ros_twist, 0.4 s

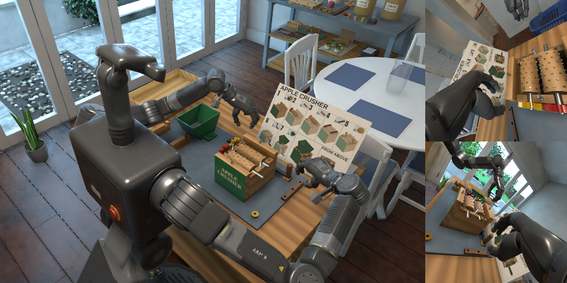R 477 -274 198, 20 43 -88, 29 83 47, 31, tips 15 24 124, 24 70 125, 6 70 125, -10 40 66, -21 39 60. L 544 54 212, 15 1 -99, -53 85 -7, 36, tips 15 -21 125, 23 -72 125, 6 -72 125, -10 -40 67, -21 -39 60. Base. Camera -295 -637 1035, 53 55 -65, 72 -69 0

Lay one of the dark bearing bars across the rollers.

right_twist: {linear: {x: 0.052, y: 0.046, z: -0.062}, angular: {x: -0.31, y: 0.08, z: 0.25}}
right_gripper: {position: 0.031}
right_thumb: {thumb_x: 0.000, thumb_y: 0.000, thumb_z: 0.000}
right_index: {index_x: 0.000, index_y: 0.000, index_z: 0.000}
right_middle: {middle_x: 0.000, middle_y: 0.000, middle_z: 0.000}
right_ring: {ring_x: 0.000, ring_y: 0.000, ring_z: 0.000}
right_little: {little_x: 0.000, little_y: 0.000, little_z: 0.000}
left_twist: {linear: {x: 0.059, y: 0.062, z: -0.020}, angular: {x: -0.12, y: 0.07, z: 0.70}}
left_gripper: {position: 0.031}
left_thumb: {thumb_x: 0.001, thumb_y: -0.004, thumb_z: -0.001}
left_index: {index_x: 0.000, index_y: 0.001, index_z: -0.001}
left_middle: {middle_x: 0.000, middle_y: 0.006, middle_z: 0.000}
left_ring: {ring_x: 0.000, ring_y: 0.000, ring_z: -0.002}
left_little: {little_x: 0.000, little_y: 0.000, little_z: -0.001}
cmd_vel: {linear: {x: 0.000, y: 0.000}, angular: {z: 0.000}}
